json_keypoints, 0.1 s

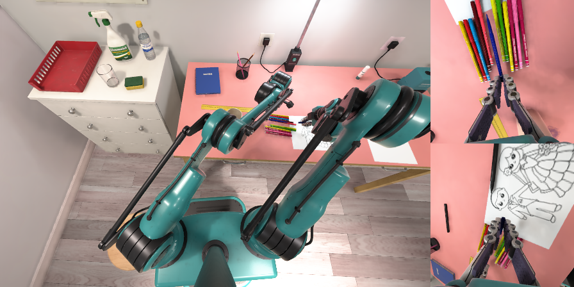R 514 -503 72, 38 -5 -92, -92 11 -38, 8. L 575 -316 47, -1 0 -100, -97 26 1, 6. Camera 37 -8 855, 44 -3 -90, -7 -100 0
{"right": {"points": [468.5, -497.4, 182.5, 526.6, -504.4, 76.9, 501.2, -501.4, 66.3]}, "left": {"points": [575.9, -316.0, 166.6, 562.4, -312.7, 46.7, 587.6, -319.5, 46.5]}}

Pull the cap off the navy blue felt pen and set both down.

{"right": {"points": [489.0, -530.3, 174.9, 507.6, -533.1, 55.9, 487.8, -530.7, 54.5]}, "left": {"points": [577.3, -316.9, 142.9, 567.5, -313.9, 22.9, 587.1, -319.5, 22.9]}}
